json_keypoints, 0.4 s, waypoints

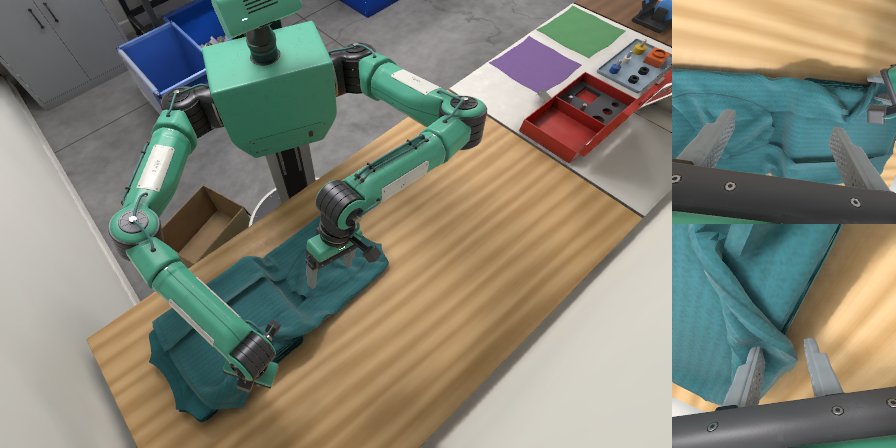R 757 -261 893, -4 -26 -96, 53 81 -24, 38. L 636 -7 1085, 16 -22 -96, 34 -90 26, 90. Base. Camera 1004 -48 1900, -51 9 -86, 29 95 -7
{"right": {"points": [761.6, -230.1, 1008.6, 741.2, -285.0, 899.8, 772.4, -237.6, 885.8]}, "left": {"points": [617.3, 20.0, 1200.2, 654.8, -56.6, 1099.3, 617.6, 43.1, 1070.2]}, "base": [0.0, 0.0, 0.000]}

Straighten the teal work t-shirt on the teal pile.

{"right": {"points": [759.2, -232.9, 1009.5, 741.6, -284.1, 899.7, 767.8, -244.4, 887.9]}, "left": {"points": [617.5, 19.9, 1200.1, 655.0, -56.6, 1099.2, 617.8, 43.1, 1070.1]}}
